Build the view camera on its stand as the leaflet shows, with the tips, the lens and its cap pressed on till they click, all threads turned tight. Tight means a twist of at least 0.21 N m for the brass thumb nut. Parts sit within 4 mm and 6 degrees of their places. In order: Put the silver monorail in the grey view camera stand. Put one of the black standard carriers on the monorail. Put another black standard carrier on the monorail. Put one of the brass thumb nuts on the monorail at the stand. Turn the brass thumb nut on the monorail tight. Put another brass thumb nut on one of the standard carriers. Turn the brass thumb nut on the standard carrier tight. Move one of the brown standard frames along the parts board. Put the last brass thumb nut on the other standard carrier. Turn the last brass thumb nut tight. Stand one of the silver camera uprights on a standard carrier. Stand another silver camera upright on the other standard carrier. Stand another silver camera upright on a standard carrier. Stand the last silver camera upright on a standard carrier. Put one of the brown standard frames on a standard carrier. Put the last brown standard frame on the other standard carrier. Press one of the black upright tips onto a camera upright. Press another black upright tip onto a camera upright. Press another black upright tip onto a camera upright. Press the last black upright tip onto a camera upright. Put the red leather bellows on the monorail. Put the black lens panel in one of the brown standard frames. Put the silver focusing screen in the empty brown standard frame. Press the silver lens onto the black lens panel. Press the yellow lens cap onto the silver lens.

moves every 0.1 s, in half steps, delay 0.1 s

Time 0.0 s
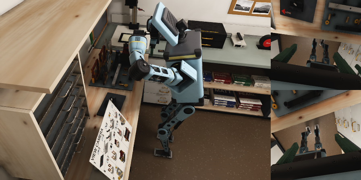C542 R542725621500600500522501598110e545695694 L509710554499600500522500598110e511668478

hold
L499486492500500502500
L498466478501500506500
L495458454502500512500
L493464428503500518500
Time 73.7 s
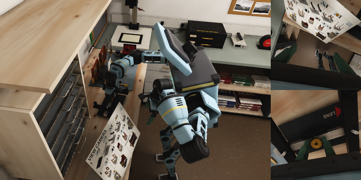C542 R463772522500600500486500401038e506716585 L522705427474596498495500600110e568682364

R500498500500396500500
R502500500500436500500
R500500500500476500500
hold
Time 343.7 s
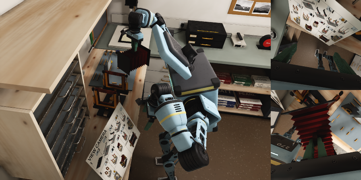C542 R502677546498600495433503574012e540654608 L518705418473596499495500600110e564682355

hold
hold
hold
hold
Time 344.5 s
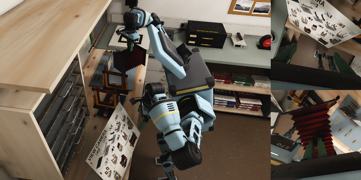C542 R496678547499600495433503574012e535654608 L512705419474597498495500600110e559682356

hold
R500500500
R498500494500498500500
R502504470500490500500
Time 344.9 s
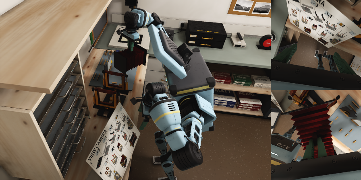C542 R496678546499600495432503574012e535654608 L513705419474596498495500600110e559682356

R507508442500482500500
R508514420500474502500
R509516414500468502500e472484450
R508518420500466502500e474486450
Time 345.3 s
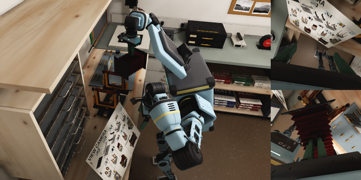C542 R498680531499600495420502560012e529651599 L513705419474596498495500600110e559682356

R508518430500464502500e474492454
R507518442500464502500e475498462
R504518454500466500500e477502468
R503520466500466500500
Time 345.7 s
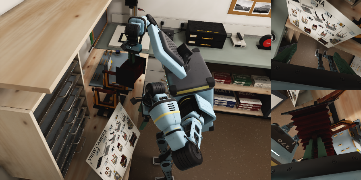C542 R500684517499600495407501536012e523650590 L513705419474596498495500600110e559682356

R502520476500470502500
R501512490500484502500
R502504498
R502500500
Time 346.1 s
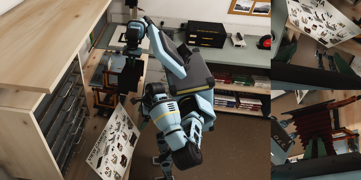C542 R500687514499600495403500523012e521652589 L513705419474596498495500600110e559682356

hold
R494498502
R469500506
R443500511
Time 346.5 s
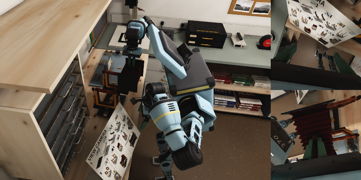C542 R497687515499600495403500523012e520653588 L513705419474596498495500600110e559682356

R422502518e483516493
R410502521e483516491
R406502522498500500500e479516484
R408502523e478516478
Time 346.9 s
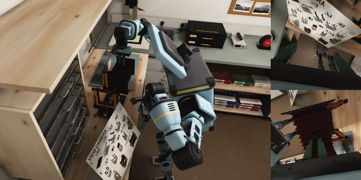C542 R481688519500600495403501523012e517656587 L513705419474596498495500600110e559682356

R420502520e480514476
R437504515e484514481
R459508509e489508487
R478518504
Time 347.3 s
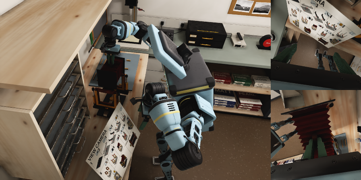C542 R464689523500600494403501523012e512659581 L513705419474596498495500600110e559682356

R492522501
R498520500
R502510504
R502502506
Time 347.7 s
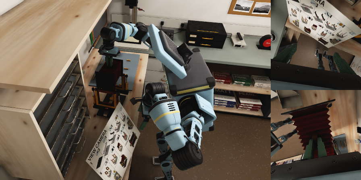C542 R463694523500600494403501523012e511661583 L513705419474596498495500600110e559682356

R504498506
R502500504502500500500
R500502498506500498500
R499504490508500499500
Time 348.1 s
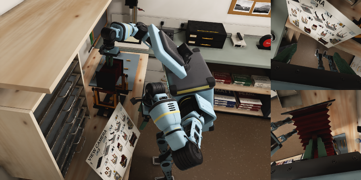C542 R464694524500600496403501523012e511661582 L513705419474596498495500600110e559682356

R497504488508500499500
R497506492
R498512496
R500516500
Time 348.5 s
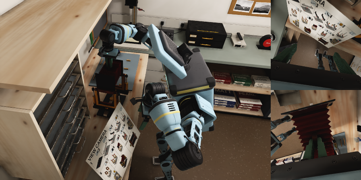C542 R463696522501600499403501523012e510661579 L513705419474596498495500600110e559682356

hold
R502502500
hold
hold
